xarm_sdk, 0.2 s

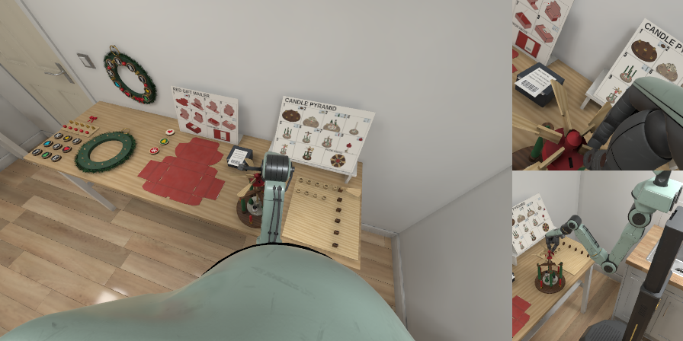R 548 124 283, -1 12 -99, 100 6 0, 0, tips 20 46 148, 23 64 150, 8 54 76, -13 51 67. Base. Camera 100 22 936, 57 18 -80, 30 -95 0
arm.set_servo_cartesian([548.1, 124.2, 283.1, 180.0, -7.1, 93.2])
arm.set_gripper_position(0)
arm.move_thumb(19.9, 45.7, 148.1)
arm.move_index(22.6, 63.6, 150.1)
arm.move_middle(8.0, 54.0, 75.8)
arm.move_ring(-13.4, 51.4, 67.4)
base.move(0.0, 0.0, 0.0)

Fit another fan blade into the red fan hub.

arm.set_servo_cartesian([552.0, 124.7, 282.4, 179.1, -8.3, 102.9])
arm.set_gripper_position(2)
arm.move_thumb(21.5, 54.6, 145.3)
arm.move_index(24.0, 54.3, 146.9)
arm.move_middle(8.0, 53.1, 76.3)
arm.move_ring(-13.3, 51.0, 67.6)
